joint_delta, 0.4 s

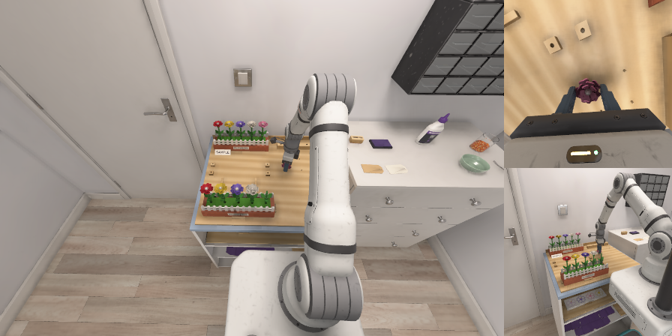R joints 1 50 98 0 33 -75, 620 -8 54, -1 0 -100, 96 -28 -1, 46. Torso joints 587. Base. Head 2 51. Camera 0 152 793, 63 2 -78, 3 -100 0

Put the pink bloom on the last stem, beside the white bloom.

R459381616499502423497 B500500500 E499500
